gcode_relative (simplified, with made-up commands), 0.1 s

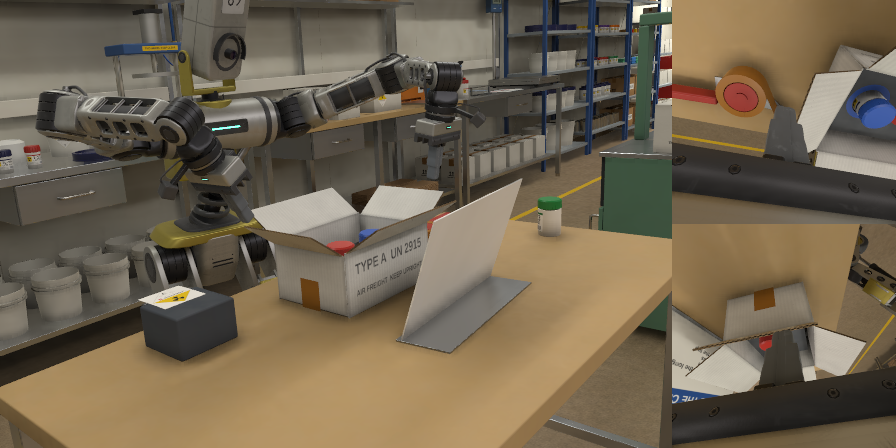R 520 -167 206, -12 52 -85, -97 -23 0, 0. L 498 305 206, -17 -4 -98, 23 -97 0, 0. Base. Camera 1532 -648 455, -81 54 -24, 57 82 -7

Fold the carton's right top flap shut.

T1 G91 G1 X0.0 Y0.0 Z-2.0
T2 G91 G1 X0.3 Y0.3 Z-2.0
